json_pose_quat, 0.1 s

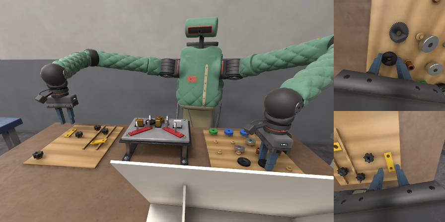R 780 -545 65, 0 0 -100, 24 -97 0, 32. L 812 261 13, 0 0 -100, -99 -15 0, 38. Camera 1300 44 376, -90 -22 -38, -23 97 -1
{"right": {"position": [0.780, -0.545, 0.065], "rotation": [0.001, -0.993, -0.122, 0.001], "gripper": 0.032}, "left": {"position": [0.812, 0.261, 0.013], "rotation": [0.002, 0.757, -0.654, 0.000], "gripper": 0.038}}

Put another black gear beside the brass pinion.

{"right": {"rotation": [0.000, -0.992, -0.123, 0.000]}, "left": {"position": [0.813, 0.262, 0.027], "gripper": 0.028}}
